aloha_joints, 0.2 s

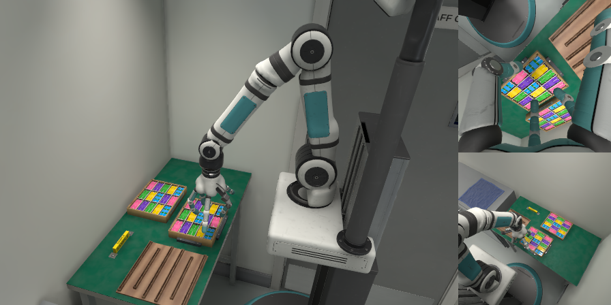R joints -4 5 143 0 32 15, 379 23 141, 1 0 -100, 98 -19 1, 75, tips 0 -45 147, 113 -36 129, 27 37 147, -27 37 147, -111 -36 131. Torso joints 684. Base. Camera 144 918 917, 17 -84 -51, -97 -22 4
[-0.069, 0.085, 2.492, 0.000, 0.558, 0.259, 0.47, 0.000, -0.045, 0.147, 0.113, -0.036, 0.129, 0.027, 0.037, 0.147, -0.027, 0.037, 0.147, -0.111, -0.036, 0.131, 0.684, 0.000, 0.000, 0.000]

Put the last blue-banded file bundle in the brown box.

done
